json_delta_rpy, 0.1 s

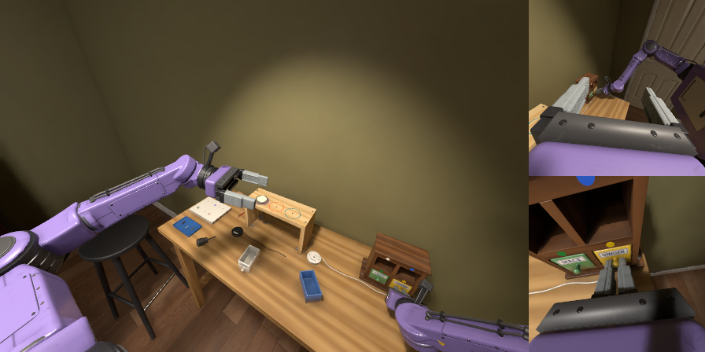R 643 -225 866, 80 -10 -59, -13 -99 0, 11. L 456 227 1267, 17 -98 -12, -98 -17 0, 94. Base. Camera 131 41 1521, 78 40 -49, 45 -89 0

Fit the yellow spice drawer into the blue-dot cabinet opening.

{"right": {"position": {"x": -6.7, "y": -0.1, "z": 0.0}, "grip": 0.00}}
